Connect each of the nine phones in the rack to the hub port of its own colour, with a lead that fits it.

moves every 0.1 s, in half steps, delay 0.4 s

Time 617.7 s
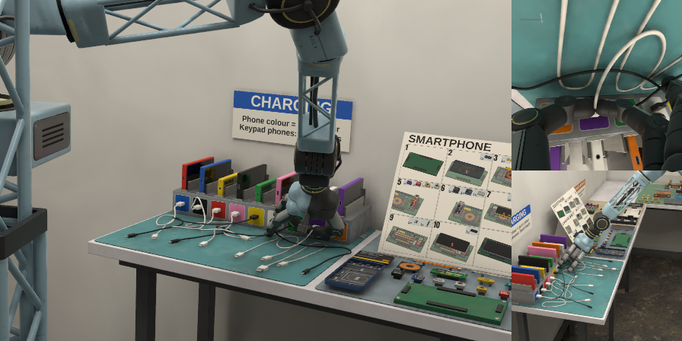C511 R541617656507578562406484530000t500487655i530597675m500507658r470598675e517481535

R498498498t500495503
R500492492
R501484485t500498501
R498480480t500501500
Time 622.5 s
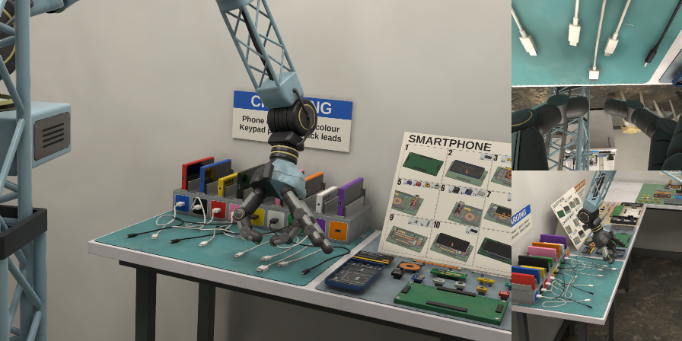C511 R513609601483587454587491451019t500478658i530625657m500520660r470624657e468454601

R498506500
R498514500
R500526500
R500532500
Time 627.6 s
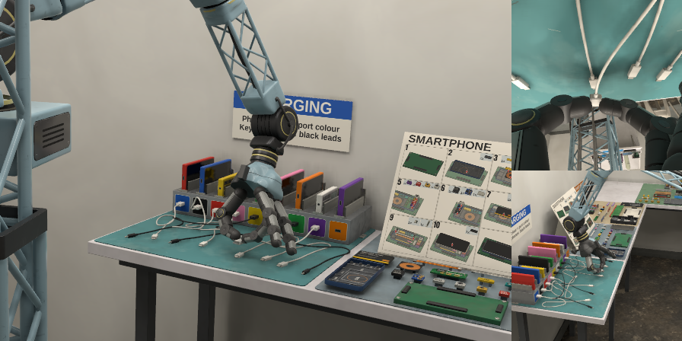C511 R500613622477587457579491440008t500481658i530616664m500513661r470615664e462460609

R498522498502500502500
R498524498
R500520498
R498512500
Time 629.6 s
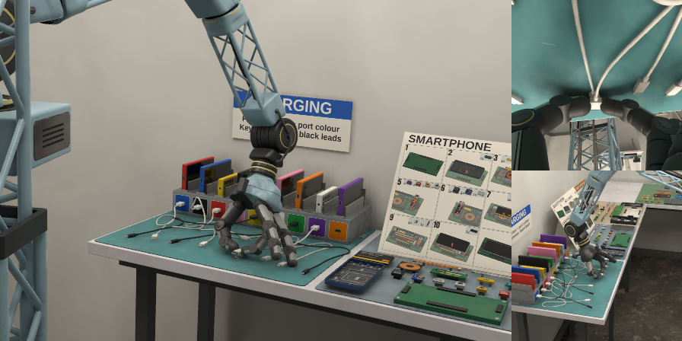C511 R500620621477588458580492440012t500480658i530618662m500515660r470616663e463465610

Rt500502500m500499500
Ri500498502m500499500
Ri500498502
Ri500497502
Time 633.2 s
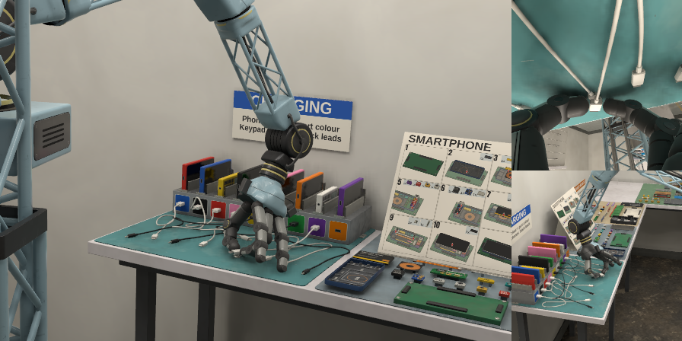C511 R499620621464587467556492417017t500478658i530618662m500518661r470616663e469466607

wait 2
R496504499503500504500
R495504497
R495506497
R495506497503500504500
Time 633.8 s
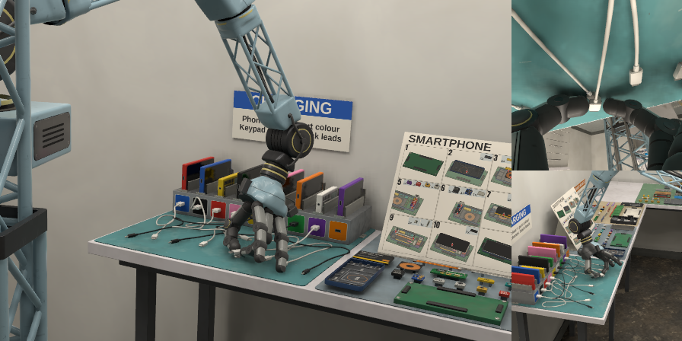C511 R500620621464587467554491416017t500478658i530616663m500518661r470616663e469466606

Ri500493506
hold
Ri500494505
Ri500494505
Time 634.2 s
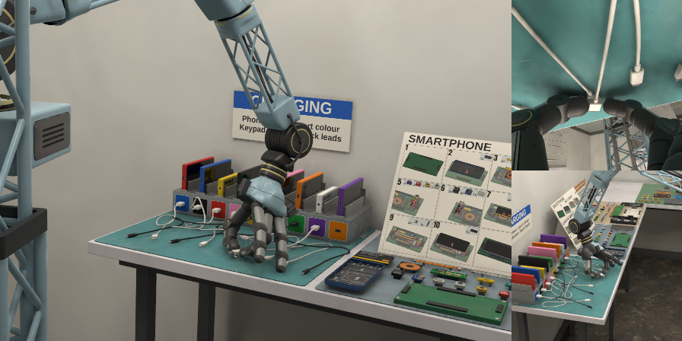C511 R499620621465588467555491417017t500478658i530617662m500518661r470616663e469466607

hold
Rt500502499i500504497m500498499r500508494
Rt500506499i500506495m500496499
Rt500505498i500504496m500493497r500504497
Rt500510495i500499500m500484491r500496504
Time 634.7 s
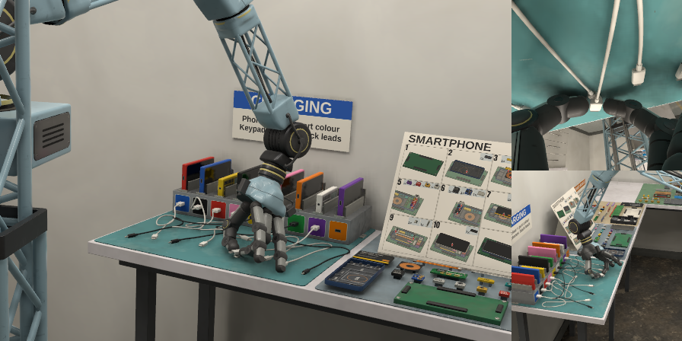C511 R499620621465588467556491417017t500478658i530618663m500518661r470616663e468466607

Rt500514491i500494505m500477485r500493506
Rt500513492i500492506m500479487r500492506
Rt500512494m500482490r500492506
Rt500509496i500492506m500485493r500492506
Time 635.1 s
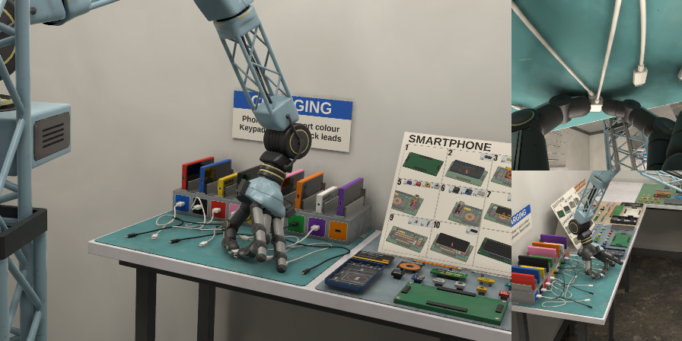C511 R499621621464587467555492417012t500481658i530622659m500516660r470623658e469466606

Rm500486494r500492505
Rt500507497i500492506m500489495r500492505
Rt500506497r500492505
R498500500m500490495r500492505
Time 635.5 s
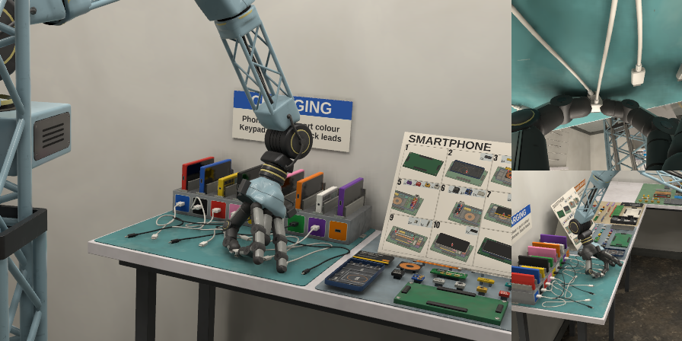C511 R499621621464587467555492417010t500482657i530620660m500514659r470614666e469466606

R498496500t500505497m500491495
R498494500m500492496r500497501
R498492500t500505498i500492506
R498490500i500492506r500499500
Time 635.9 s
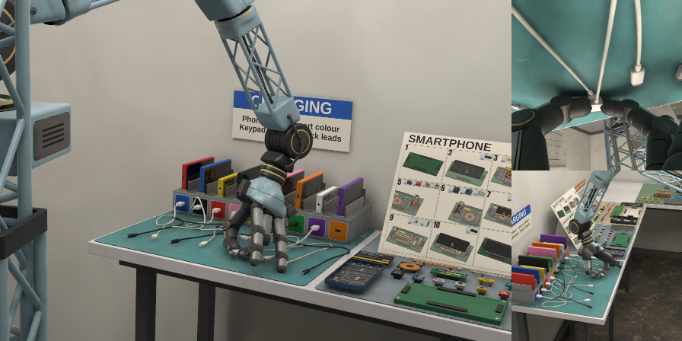C511 R499620621464587467555492417010t500481657i530620661m500515660r470604672e469466606

R498488500500500502500i500492505r500497501
R500490500i500492505r500496502
Rt500503498i500492505m500494497r500496502
R500498500t500502499i500492505m500497498r500498501
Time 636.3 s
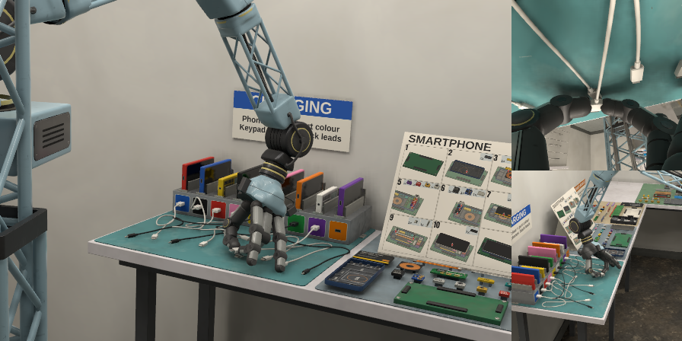C511 R499619621464587468555492417010t500481657i530615665m500515660r470599674e469464606

Ri500492505r500502499
Rt500503499i500493503m500495498
Rt500504498i500494503m500492496r500501499
Rt500507497m500488494r500501499
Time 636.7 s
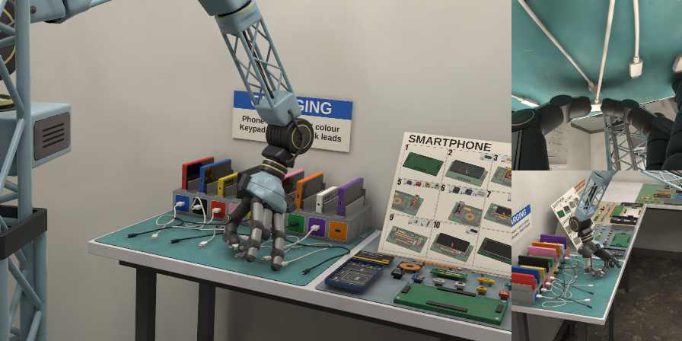C511 R499617621463587468555493417011t500481657i530606670m500515660r470596676e469463605

R500498500t500512493i500498501m500480488r500503498
R500494500t500518489i500497502m500471480r500503499
R500490500t500519488i500495502m500471479r500500501
R500486500t500519489i500494503m500472481r500496502
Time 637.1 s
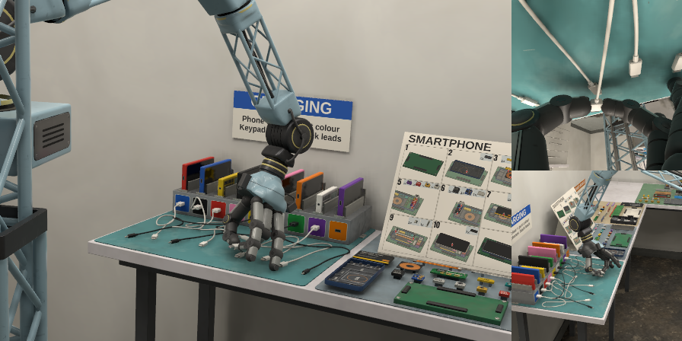C511 R499617621463587468555492417011t500481657i530602672m500515660r470597675e469463605

R500484500t500516491i500493503m500476485r500494503
R500484500t500512493i500491504m500481489r500494503
R500488500t500509495i500493503m500485492r500494502
R500490500i500498501r500497501
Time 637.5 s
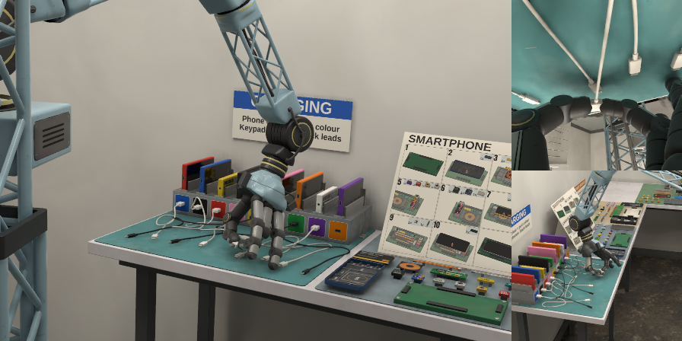C511 R499616621463587468555493417009t500482657i530598674m500514659r470599674e468462605

Ri500502499r500500499
hold
hold
Ri500515493r500513494
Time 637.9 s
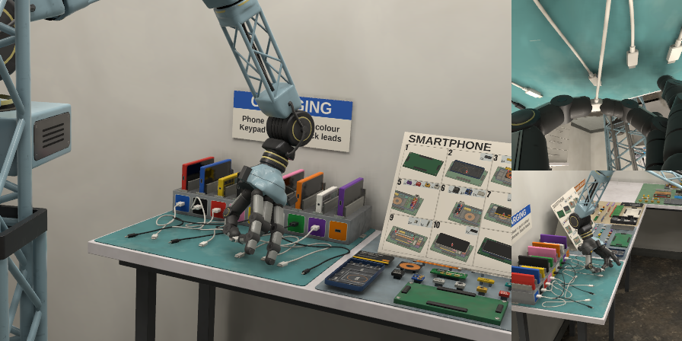C511 R499613621463587468555493417009t500482657i530590678m500514660r470591678e468460604

Ri500519490r500519490
Ri500519489r500519489
Ri500518487r500518488
Ri500516488r500514489
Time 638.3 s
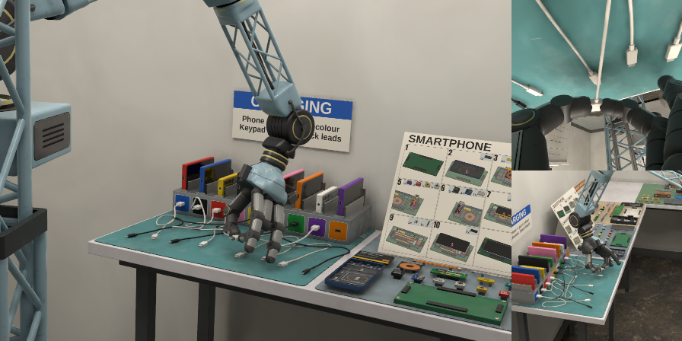C511 R499612621463587468555493417009t500482657i530593677m500514660r470593677e468460604

Ri500512491r500511492
Ri500507494r500508494
hold
hold
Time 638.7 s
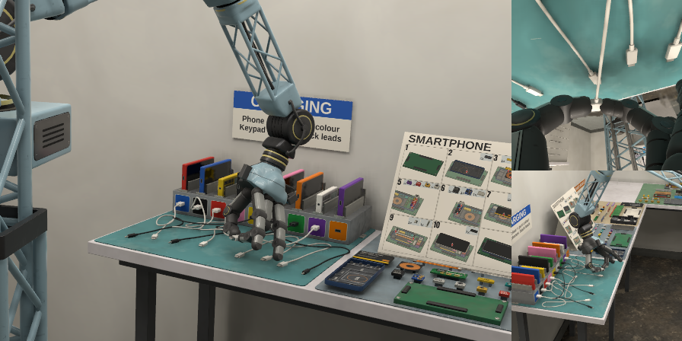C511 R499612621463587468555493417009t500482657i530617663m500514660r470616663e468460604

R505492495
R508484490504496499500
R510484488513484495500e503462475
R508490490524472489500
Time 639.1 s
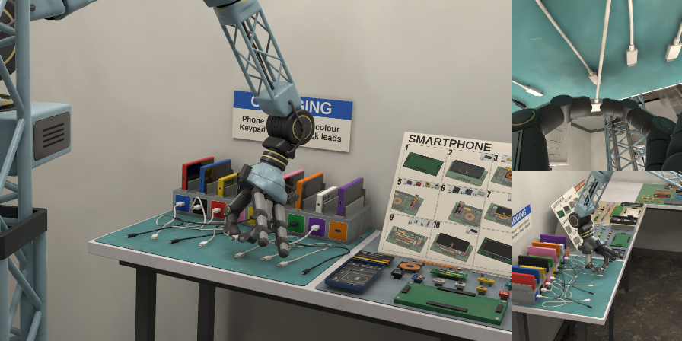C511 R499612621463587468555493417009t500482657i530624658m500514660r470626656e468460604

R509492492532460485500
R512492489535450482500
R512494491537444480500
R515496493534442476500
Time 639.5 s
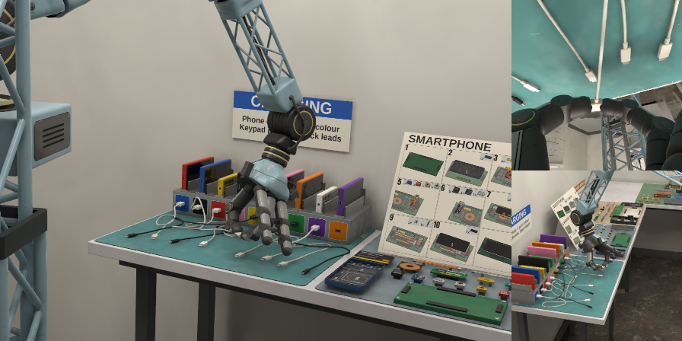C511 R500610619468590471562497421009t500482657i530623658m500514660r470625656e468452600

R517498494530440475500
R518498496527438474500
R520500496523436475500
R520500498519436474500
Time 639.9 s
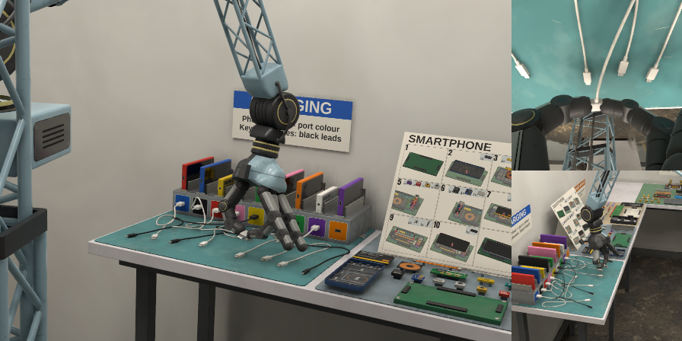C511 R504609617489599487587504451009t500482657i530623658m500514660r470625656e467439591

R520502500515436472500
R523502501510436471500
R525502503506436472500
R526504505504436471500
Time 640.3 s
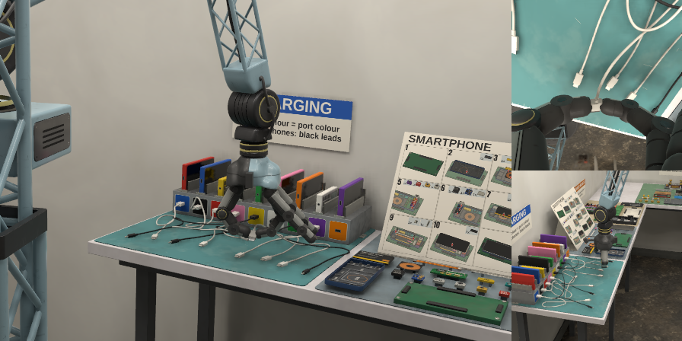C511 R508609617509599505600491496009t500482657i530623658m500514660r470625657e469434583

R528504508502436471500e479516537
R526504509500436471500e476520542
R529504510496438472500e478524541
R531504512494438471500e482526539
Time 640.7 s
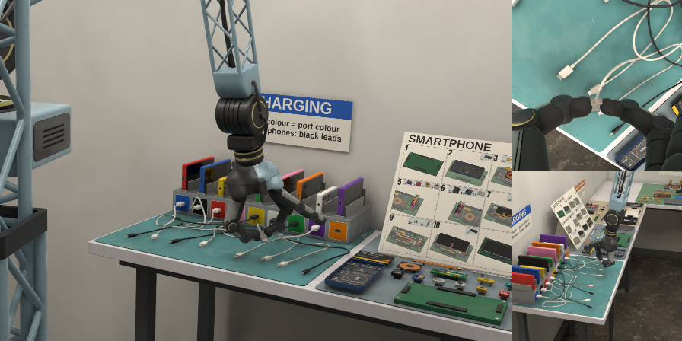C511 R514609618524595520586470542009t500482657i530623658m500514660r470625657e468434585

R534502515492438471500e487528533
R534504517490438473500e490528531
R535504519491438475500
R536504523489436476500
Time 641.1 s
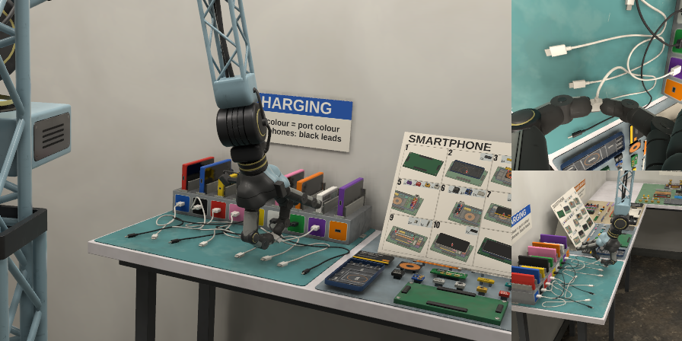C511 R520610620530590532548457576009t500482657i530623658m500514660r470625657e464439593

R538504525489438478500
R538504527490438480500
R542504526490438482500
R543504530490438482500
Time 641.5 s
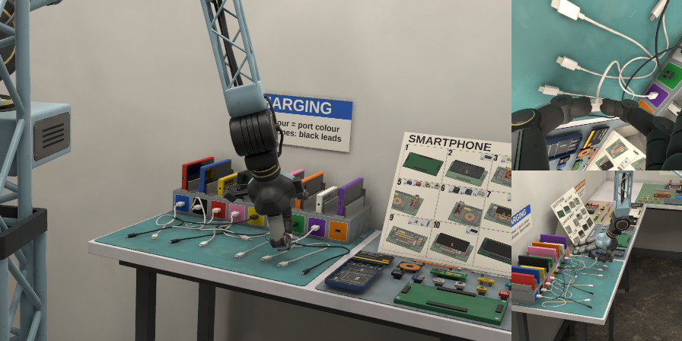C511 R527611625530586540498458591009t500482657i530623658m500514660r470625657e464445598

R542504534491438486500e523530501
R541504538491438488500
R545506540492438489500
R546506543494440493500
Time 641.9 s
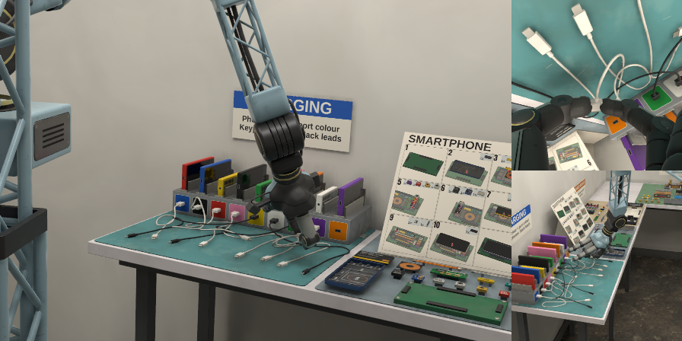C511 R536612630522586545450470581009t500482657i530623658m500514660r470625657e468450598

R542508546497452496500
R538510545499468496500
R529510541500484498500
R521508532
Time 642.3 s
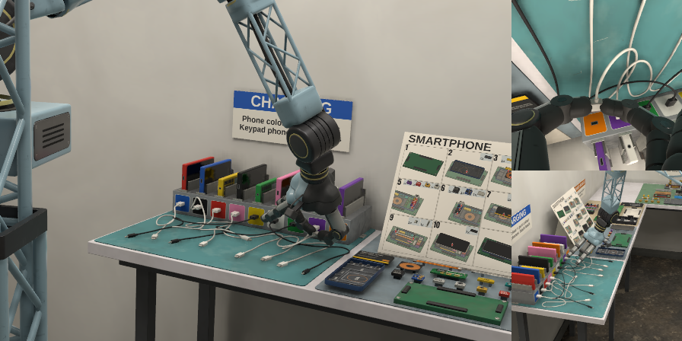C511 R545613639508588547416481551009t500482657i530623658m500514660r470625657e474460600

R512504518
hold
hold
hold
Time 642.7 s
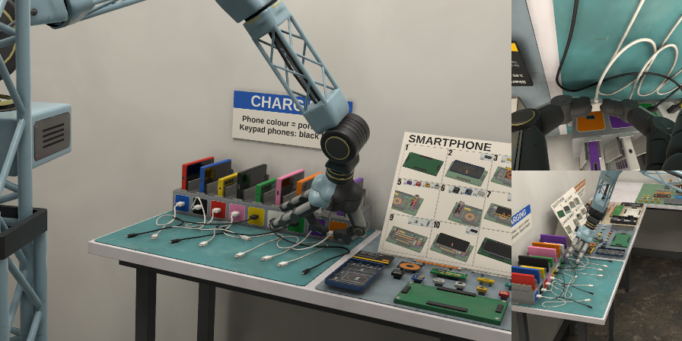C511 R552615647499589546407482532009t500482657i530623658m500514660r470625657e476468601

R500500502
R503500504
R503500505
R503498505
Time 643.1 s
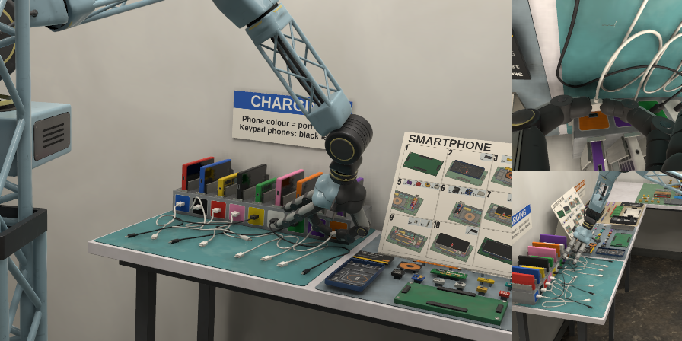C511 R553615649499589546407483532009t500482657i530623658m500514660r470625657e476470602

R503498505
hold
R501500504
R500500502502502500500
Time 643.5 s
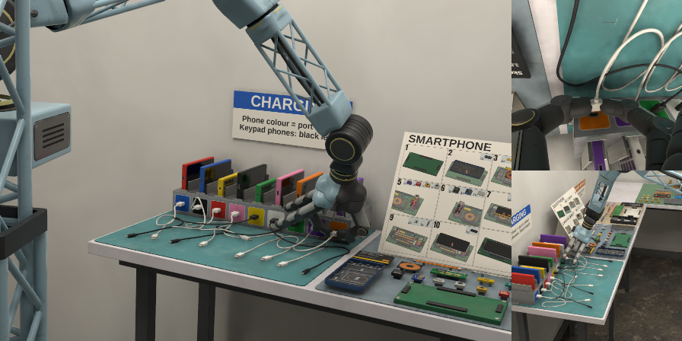C511 R554615650499589546407482533009t500482657i530623658m500514660r470625657e476471602

hold
hold
R500498500
hold
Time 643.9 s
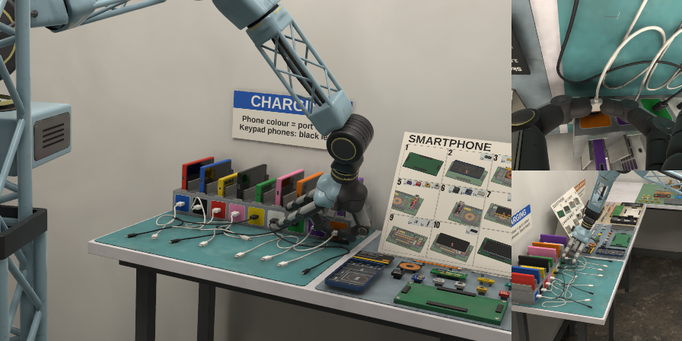C511 R554615651500589546407483533009t500482657i530623658m500514660r470625657e476471602

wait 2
R500500502
hold
R500500502
R500500502
R500500502
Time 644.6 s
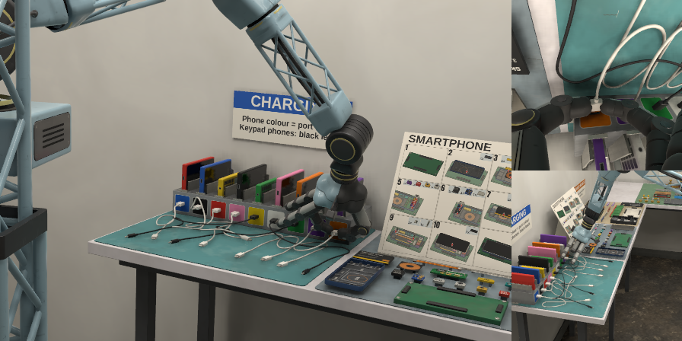C511 R554615651500588547407482533009t500482657i530623658m500514660r470625657e477471602

R500500502
R501500504
hold
R501500504
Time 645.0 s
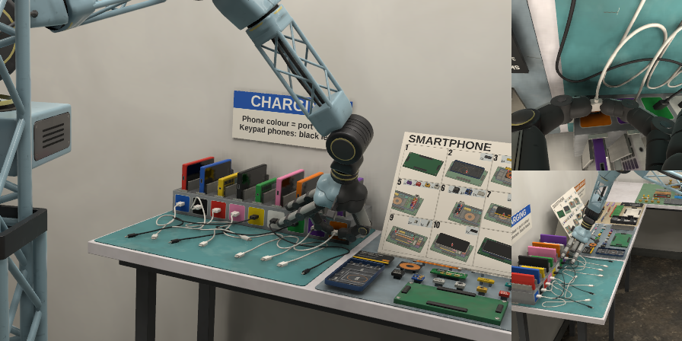C511 R555615652500588547407482533009t500482657i530624658m500514660r470625657e476471602

R501500506
R501500506
R501500506
R501500506
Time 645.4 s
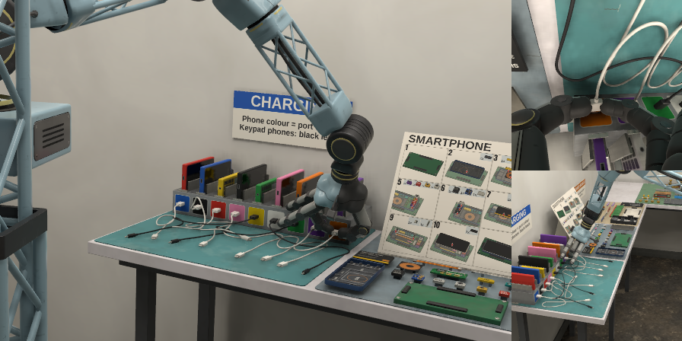C511 R555615652500588547407482533009t500482657i530624658m500514660r470625657e476471603

R501500506
hold
hold
R502500508
hold
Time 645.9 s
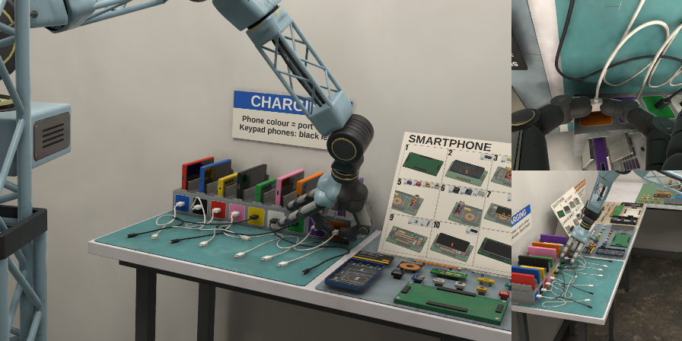C511 R555615652500588547407482533009t500482657i530624658m500514660r470625656e476472603

R502500508
R502500510r500504496
Rr500505494
hold
Rr500503497
Rr500502498
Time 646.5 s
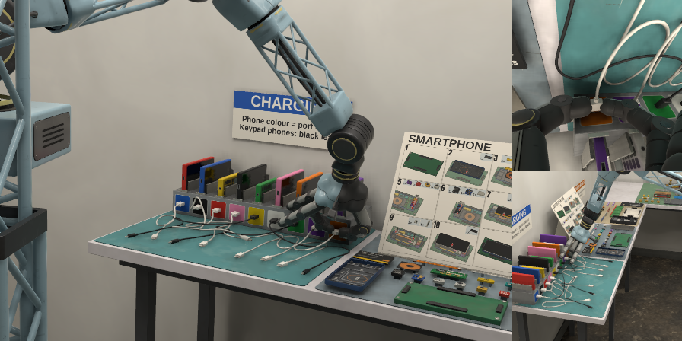C511 R555615653500588547407482533009t500482657i530624658m500514660r470626656e477472603

Rr500501499
hold
hold
Rt500505497i500502498m500492496r500499501
R499502506t500500501i500501500m500499500r500501500
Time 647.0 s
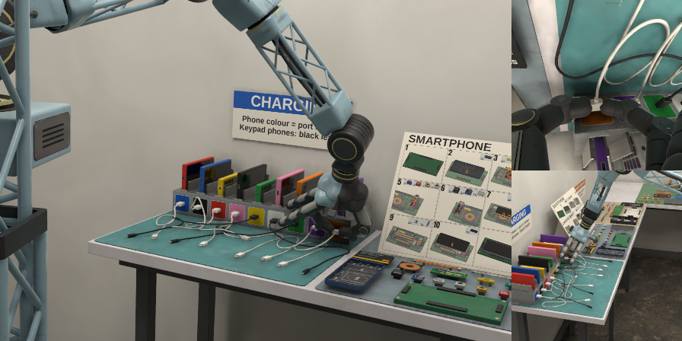C511 R555615653500588547407482533009t500482657i530624658m500514660r470628653e476472603

Rt500499500m500500501
R499500504t500499500m500500499
Rt500499500i500499501m500500499
R498502500t500499499i500501500m500501499
R495502495t500497500m500503500r500502498
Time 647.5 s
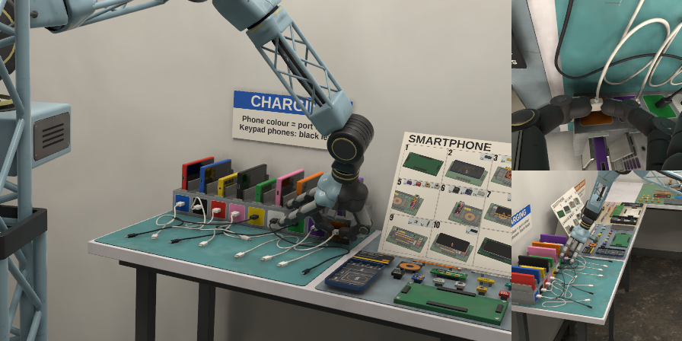C511 R555615653500588547407483533012t500481658i530623658m500516660r470628654e476472603

R494502489
R493502485505500497500t500497500r500501499
R490502484513500493500t500499500
R490502484519500492500i500501499
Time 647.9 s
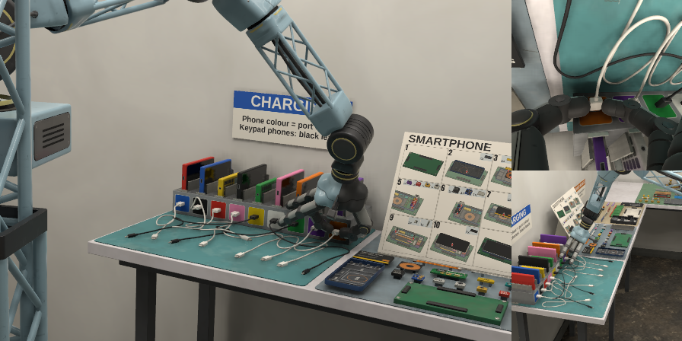C511 R555615653500588547407482533015t500479657i530624657m500517659r470627655e476472603

R491504488521500492500t500501500
R494506493517500494500i500502498r500499501
R495504497513500495500m500501500r500498502
Rr500498502
